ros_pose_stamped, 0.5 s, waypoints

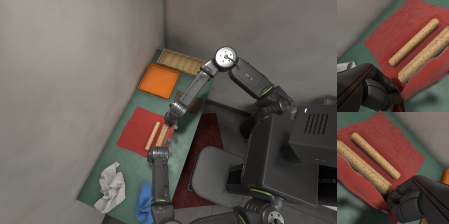R 474 -88 876, -40 -1 -91, 91 0 -40, 0, tips 12 46 99, 20 48 105, 3 49 105, -11 42 102, -24 43 92. L 479 114 875, -40 0 -91, -91 0 40, 0, tips 14 -35 104, 19 -44 106, 3 -38 103, -11 -38 103, -23 -40 92. Base. Camera 383 213 1783, 15 -36 -92, -93 -36 -1
right_pose: {position: {x: 0.4743, y: -0.0879, z: 0.8759}, orientation: {x: -0.691, y: -0.692, z: 0.148, w: 0.144}}
right_gripper: {position: 0.0000}
right_thumb: {thumb_x: 0.0118, thumb_y: 0.0456, thumb_z: 0.0991}
right_index: {index_x: 0.0197, index_y: 0.0476, index_z: 0.1051}
right_middle: {middle_x: 0.0025, middle_y: 0.0487, middle_z: 0.1053}
right_ring: {ring_x: -0.0106, ring_y: 0.0425, ring_z: 0.1018}
right_little: {little_x: -0.0235, little_y: 0.0432, little_z: 0.0920}
left_pose: {position: {x: 0.4785, y: 0.1138, z: 0.8754}, orientation: {x: 0.692, y: -0.691, z: -0.146, w: 0.146}}
left_gripper: {position: 0.0000}
left_thumb: {thumb_x: 0.0140, thumb_y: -0.0351, thumb_z: 0.1045}
left_index: {index_x: 0.0186, index_y: -0.0440, index_z: 0.1061}
left_middle: {middle_x: 0.0031, middle_y: -0.0383, middle_z: 0.1034}
left_ring: {ring_x: -0.0106, ring_y: -0.0383, ring_z: 0.1026}
left_little: {little_x: -0.0233, little_y: -0.0398, little_z: 0.0918}
base: {forward: 0.0000, left: 0.0000, turn_left: 0.000}

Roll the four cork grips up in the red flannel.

right_pose: {position: {x: 0.5081, y: -0.0881, z: 0.8744}, orientation: {x: -0.680, y: -0.682, z: 0.192, w: 0.191}}
right_thumb: {thumb_x: 0.0173, thumb_y: 0.0657, thumb_z: 0.0848}
right_index: {index_x: 0.0160, index_y: 0.0282, index_z: 0.0954}
right_middle: {middle_x: 0.0041, middle_y: 0.0376, middle_z: 0.0995}
right_ring: {ring_x: -0.0106, ring_y: 0.0433, ring_z: 0.1018}
right_little: {little_x: -0.0234, little_y: 0.0432, little_z: 0.0920}
left_pose: {position: {x: 0.5126, y: 0.1137, z: 0.8739}, orientation: {x: 0.681, y: -0.681, z: -0.190, w: 0.193}}
left_gripper: {position: 0.0003}
left_thumb: {thumb_x: 0.0189, thumb_y: -0.0710, thumb_z: 0.0810}
left_index: {index_x: 0.0148, index_y: -0.0198, index_z: 0.0930}
left_middle: {middle_x: 0.0043, middle_y: -0.0317, middle_z: 0.0995}
left_ring: {ring_x: -0.0105, ring_y: -0.0383, ring_z: 0.1026}
left_little: {little_x: -0.0236, little_y: -0.0394, little_z: 0.0918}
base: {forward: 0.0001, left: -0.0001, turn_left: 0.000}
